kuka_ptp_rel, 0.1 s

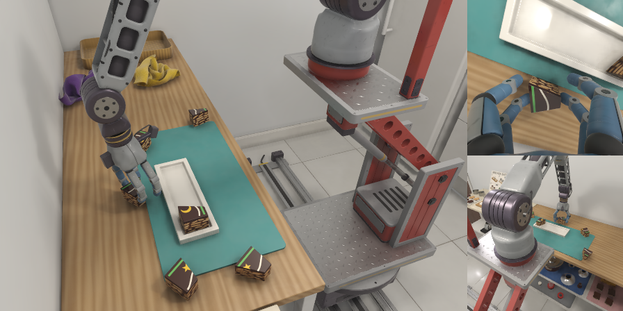R joints -7 61 90 1 36 -108, 754 74 45, -13 0 -99, -41 91 5, 70, tips 18 -43 147, 18 43 147, -18 31 147, -18 -31 147. Torso joints 557. Base. Camera 758 756 651, -27 -74 -62, -94 34 0

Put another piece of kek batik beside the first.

PTP_REL {A1 -0.26, A2 -1.76, A3 1.23, A4 0.09, A5 0.35, A6 3.11}
GRIP(70.1)
